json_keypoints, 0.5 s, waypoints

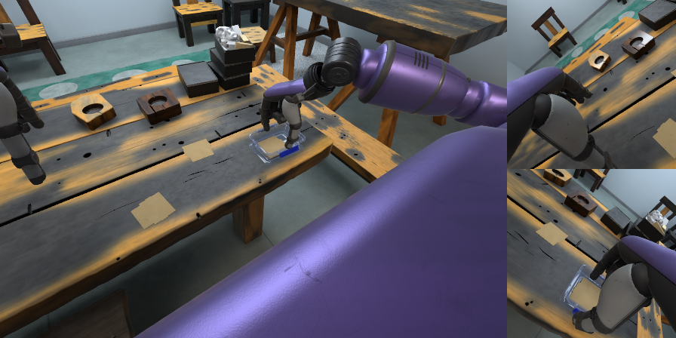R 648 -502 139, 0 5 -100, 100 6 0, 60, tips 26 22 218, 26 141 219, 11 76 130, -18 70 115, -38 68 104. L 727 129 332, 0 -1 -100, -100 0 0, 168, tips 26 19 216, 37 -182 218, 7 -183 219, -22 -184 213, -49 -181 180. Camera 124 -44 687, 57 -39 -73, -56 -83 1
{"right": {"points": [648.0, -508.4, 259.1, 608.1, -504.6, 139.1, 688.4, -500.0, 139.5], "thumb": [26.3, 22.1, 217.6], "index": [25.8, 141.1, 219.2], "middle": [10.9, 76.3, 130.0], "ring": [-17.7, 69.9, 115.0], "little": [-37.7, 68.1, 104.1]}, "left": {"points": [726.7, 130.1, 452.0, 633.0, 129.3, 331.7, 821.0, 129.2, 332.3], "thumb": [26.4, 18.5, 216.2], "index": [36.8, -182.5, 218.3], "middle": [7.0, -183.1, 219.2], "ring": [-21.9, -184.0, 212.8], "little": [-49.0, -180.9, 180.0]}}

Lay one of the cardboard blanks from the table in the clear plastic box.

{"right": {"points": [665.6, -312.7, 255.9, 624.6, -307.0, 136.4, 704.2, -297.3, 136.4], "thumb": [26.2, 22.5, 217.6], "index": [25.7, 141.3, 219.2], "middle": [10.7, 76.3, 130.6], "ring": [-17.9, 70.1, 115.3], "little": [-37.4, 68.1, 104.0]}, "left": {"points": [727.0, 129.1, 452.5, 633.0, 129.1, 332.4, 821.0, 129.2, 332.5]}}
